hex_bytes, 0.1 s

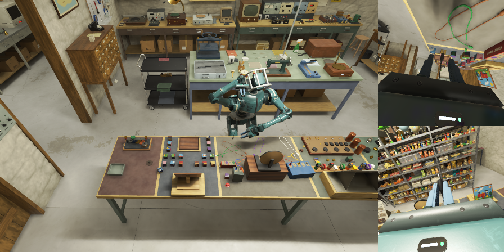R 436 1006 1371, -10 10 -99, -99 0 10, 11. L 523 1541 1393, -74 66 13, -17 0 -99, 36. Base. Camera 2500, -1 71 71, 100 2 0

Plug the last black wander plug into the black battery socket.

800800800800800800FFF7988338B77F080B817A31800800800
